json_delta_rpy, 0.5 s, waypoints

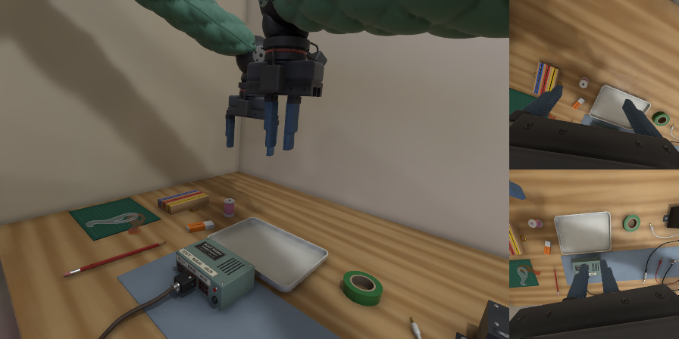R 821 -156 1140, 2 -2 -100, -5 -100 1, 23. L 980 0 1088, 2 2 -100, -2 -100 -2, 110. Camera 434 -336 1207, 83 48 -27, 52 -85 6

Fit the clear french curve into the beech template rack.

{"right": {"position": {"x": 0.0, "y": 0.5, "z": 0.2}, "rotation": {"roll": -0.2, "pitch": -0.1, "yaw": -0.3}}, "left": {"position": {"x": 55.2, "y": -24.1, "z": 40.5}, "rotation": {"roll": -1.0, "pitch": 1.3, "yaw": 1.3}}}
